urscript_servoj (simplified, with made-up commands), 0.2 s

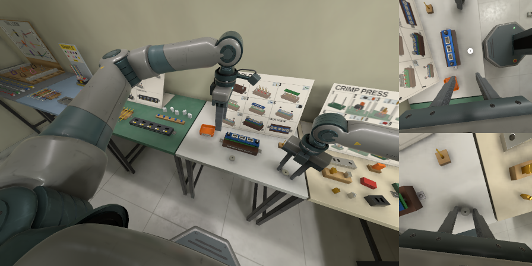R joints 90 48 -100 121 -95 82 -79, 512 -226 798, -1 0 -100, -47 -89 1, 45. L joints 95 29 -79 110 98 -99 -8, 541 86 963, 2 -3 -100, -100 1 -2, 63. Torso joints 599. Camera 131 27 1324, 65 24 -73, 35 -94 0
right: servoj([1.5768, 0.8308, -1.7421, 2.1035, -1.6496, 1.4293, -1.3797])
right: rq_move(166)
left: servoj([1.6564, 0.5003, -1.3770, 1.9260, 1.7071, -1.7340, -0.1397])
left: rq_move(130)
set_torso([0.599])

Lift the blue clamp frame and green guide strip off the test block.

right: servoj([1.5787, 0.8314, -1.7406, 2.1044, -1.6472, 1.4301, -1.3800])
left: servoj([1.6417, 0.3520, -1.4234, 1.7545, 1.6605, -1.7172, -0.1706])
set_torso([0.598])
